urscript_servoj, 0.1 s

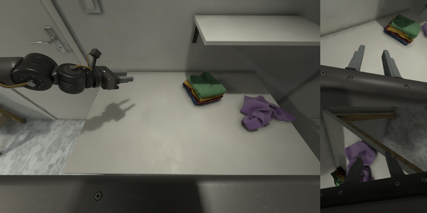R joints 117 98 -129 64 -47 35 -52, 387 -762 70, 63 24 -74, -62 -40 -67, 50. L joints 103 56 -110 132 -19 -27 -76, 537 149 227, 62 -63 -47, -71 -70 0, 39. Torso joints 667. Base. Head 0 54. Camera 123 0 572, 58 0 -81, 0 -100 0
servoj([2.0343, 1.7087, -2.2549, 1.1085, -0.8288, 0.6148, -0.9159]) # right
rq_move(140) # right
servoj([1.7890, 0.9708, -1.9227, 2.3062, -0.3285, -0.4663, -1.3271]) # left
rq_move(164) # left
set_torso([0.667])
set_base([0.000, 0.000, 0.0000])
set_head([-0.0003, 0.9505])

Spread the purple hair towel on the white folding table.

servoj([1.9688, 1.6811, -2.1740, 1.1386, -0.8910, 0.5407, -1.0256]) # right
servoj([1.7862, 0.9718, -1.9230, 2.3064, -0.3259, -0.4667, -1.3306]) # left
set_torso([0.668])
set_head([-0.0009, 0.9493])
